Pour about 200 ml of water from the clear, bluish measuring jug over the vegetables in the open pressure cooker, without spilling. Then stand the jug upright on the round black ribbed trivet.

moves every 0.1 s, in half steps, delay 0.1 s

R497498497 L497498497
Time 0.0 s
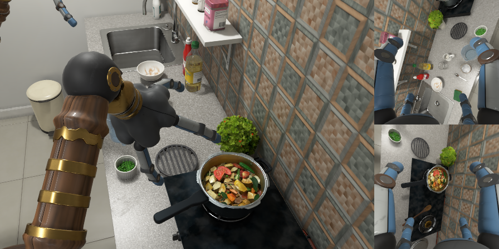C544 R497626375537582544591477466195t500390679i609500679m500609679r391500679e449622257 L413625534571569490476511404195t500610679i610500679m500390679r390500679e305662534

R491508511502504501500t500506500i494500500m500494500r506500500
R479524532505510504500t500512500i489500500m500489500r511500500
R468538551506516505500t500511500i489500500m500489500r511500500 L499498497
R462544564508520506500t500502501i497500501m500497501r503500501e519504540
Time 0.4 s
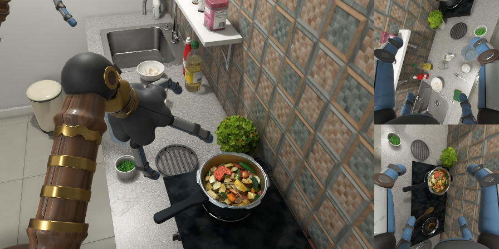C544 R493631383538581544589481459178t500401679i599500679m500599679r401500679e452623261 L413625534571569490476511404195t500610679i610500679m500390679r390500679e305662534

R460548569509520509500t500508502i485500503m500485503r515500503e521506545
R457550570509520509500t500499499i497500499m500497499r503500499e522506552
R457550570509522509500t500500498i500500498m500500498r500500498e523510555
R457550570509522509500t500500499i501500499m500501499r499500499e524510564
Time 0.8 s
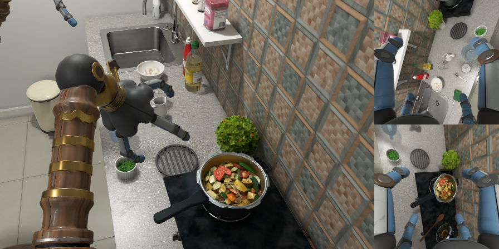C544 R485641397540581543583489445168t500404680i591500680m500591680r409500680e455624269 L413626534571569490476511404195t500610679i610500679m500390679r390500679e305662534

R457552570509522509500t500513502i483500502m500483502r517500502e523512565
R457552570509522509500t500501500i501500500m500501500r499500500e521512569
R456550572509520509500e521518575
R456550572512522508500i511500498r489500498e518520576
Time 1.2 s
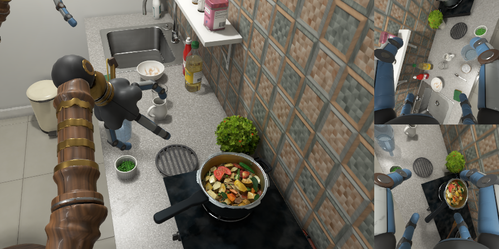C544 R476653414542581541572498430160t500408680i588500681m500588681r412500681e460625284 L413626534571569490476511404195t500610679i610500679m500390679r390500679e305662534

R457552570512522508500e514518581
R459550571509522509500e512520585
R465542559507518508500
R473530540506512505500
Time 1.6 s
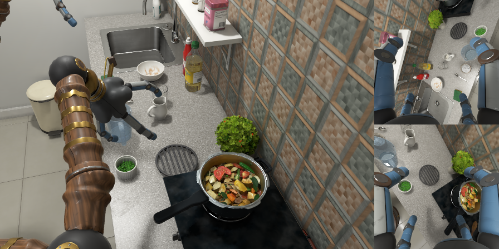C544 R468664431543581540558508419171t500404679i596500679m500595679r404500679e463629302 L413625534571569490476511404195t500610679i610500679m500390679r390500679e305662534

R480522528505510502500
R481518527505510502500
R480518530505510504500e502570558
R481522533505510504500e497624573
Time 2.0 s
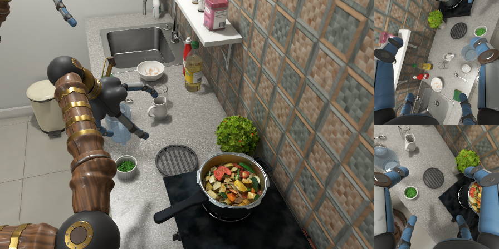C544 R463670439544581539550514414171t500404679i596500679m500595679r404500679e464638316 L413625534571569490476511404195t500610679i610500679m500390679r390500679e305662534

R480526535505512502500e487634582
R480526535505512502500e476622581
R477526536505512502500e467606582
R472530542507516503500e452612590
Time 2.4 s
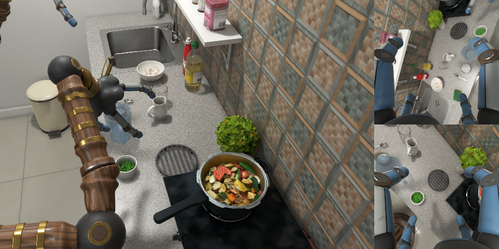C544 R459675447544581538543519411171t500404679i596500679m500595679r404500679e461660329 L414626534571569490476511404195t500610679i610500679m500390679r390500679e305662535

R468538551508520506500e436618603
R464544560508522506500e421612605
R460548568508524506500e402608609
R459548571510526507500e390600606
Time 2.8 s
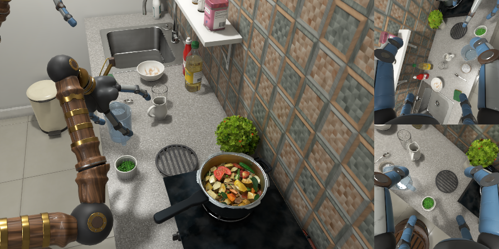C544 R452684460545582536527526407171t500404679i596500679m500595679r404500679e448684350 L413625534571569490476511404195t500610679i610500679m500390679r390500679e305662534

R460548568510526507500e387584594
R463544562511526505500e388568583
R465538557511524505500e391556571
R467534553509522504500e391544565
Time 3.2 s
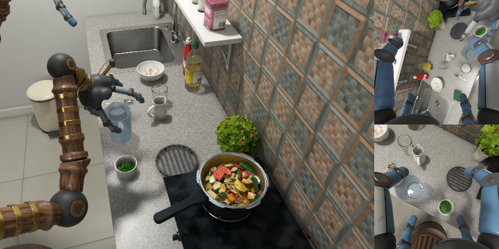C544 R443696476545583533504535406171t500404679i596500679m500595679r404500679e418706375 L413626534571569490476511404195t500610679i610500679m500390679r390500679e305662534

R470532552510520502500e392534559
R472530547510520502500e395526553
R474526543509520504500e398518550
R475524541507518503500e399508548
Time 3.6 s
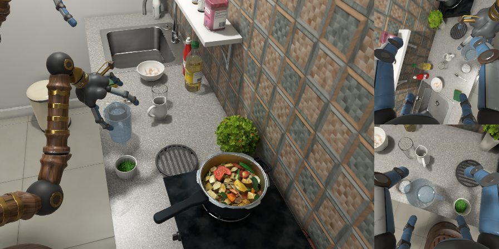C544 R437703488545584531487540409171t500404679i596500679m500595679r404500679e395712387 L413626534571569490476511404195t500610679i610500679m500390679r390500679e305662535

R477522540507518503500e398500546
R479520537507518503500e397494543
R478516534508518501500e396486540
R480514530508516501500e402480537
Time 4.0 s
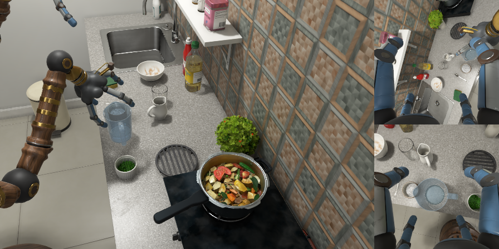C544 R433708495545584529475543414171t500404679i596500679m500595679r404500679e378711394 L413626534571569490476511404195t500610679i610500679m500390679r390500679e305662535

R485508518506510501500e436484524
R494502504503504499500e476492509
R501498498
hold
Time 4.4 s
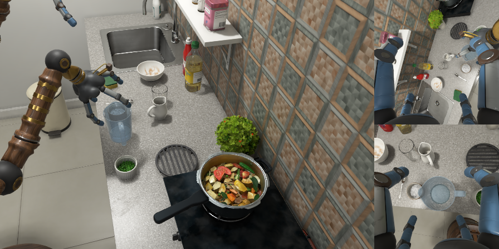C544 R430710499546584529468546417171t500404679i596500679m500595679r404500679e364709399 L413625534571569490476511404195t500610679i610500679m500390679r390500679e305662534

hold
hold
R497496497
R498494495
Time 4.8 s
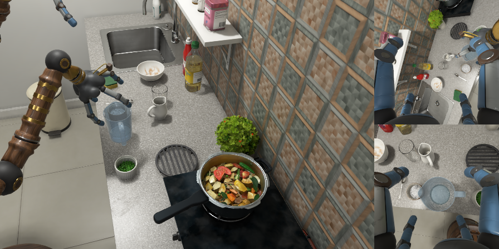C544 R431710499546584529469546417171t500404679i596500679m500595679r404500679e364709399 L413626534571569490476511404195t500610679i610500679m500390679r390500679e305662534

hold
hold
hold
R500520500
R502542501e490512493
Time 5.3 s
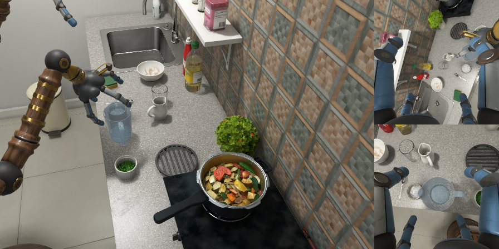C544 R431709499546584529469546417171t500404679i596500679m500595679r404500679e364709399 L413626534571569490476511404195t500610679i610500679m500390679r390500679e305662534

R506556501e484514493
R507558503e484514493
R507558503e485512493
R507556503e487510494
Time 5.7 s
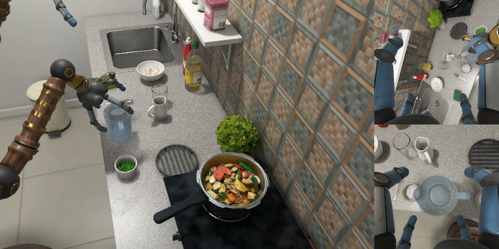C544 R432723500546584529469545417171t500404679i596500679m500595679r404500679e360713396 L413626534571569490476511404195t500610679i610500679m500390679r390500679e305662535

R504548502e487506494
R503540499e489506495
R501530498e493504497
R499524497e494502499
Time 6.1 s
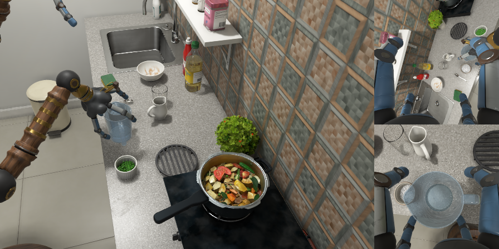C544 R434733501546584529469546417171t500404679i596500679m500595679r404500679e358715395 L413625534571569490476511404195t500610679i610500679m500390679r390500679e305662535

R499512497
hold
hold
Rt500506500i497500500m500498500r503500500
